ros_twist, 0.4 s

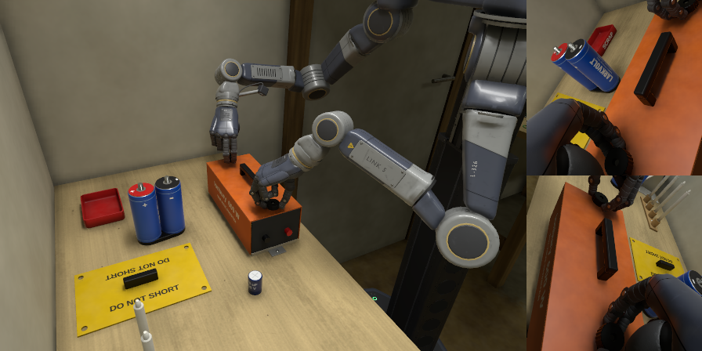R 499 -184 125, 0 -1 -100, 17 99 -1, 23, tips 16 28 124, 23 66 125, 5 66 125, -10 42 57, -22 41 52. L 421 60 126, 0 -1 -100, -94 34 0, 24, tips 14 -27 124, 24 -66 125, 6 -66 125, -10 -42 57, -22 -41 51. Base. Camera 563 734 611, -15 -85 -51, -99 16 3

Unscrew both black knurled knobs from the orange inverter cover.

right_twist: {linear: {x: 0.001, y: -0.001, z: 0.000}, angular: {x: 0.00, y: 0.00, z: 1.75}}
right_gripper: {position: 0.008}
right_thumb: {thumb_x: -0.003, thumb_y: -0.008, thumb_z: 0.003}
right_index: {index_x: 0.001, index_y: 0.002, index_z: 0.000}
right_middle: {middle_x: 0.002, middle_y: 0.003, middle_z: 0.001}
right_ring: {ring_x: 0.001, ring_y: 0.002, ring_z: -0.003}
right_little: {little_x: 0.000, little_y: 0.000, little_z: 0.000}
left_twist: {linear: {x: 0.000, y: 0.001, z: 0.001}, angular: {x: 0.01, y: 0.00, z: 1.76}}
left_gripper: {position: 0.009}
left_thumb: {thumb_x: 0.000, thumb_y: -0.005, thumb_z: -0.001}
left_index: {index_x: 0.000, index_y: 0.000, index_z: 0.000}
left_middle: {middle_x: 0.000, middle_y: 0.000, middle_z: 0.000}
left_ring: {ring_x: -0.001, ring_y: -0.003, ring_z: -0.003}
left_little: {little_x: 0.000, little_y: 0.000, little_z: 0.000}
cmd_vel: {linear: {x: 0.000, y: 0.000}, angular: {z: 0.000}}
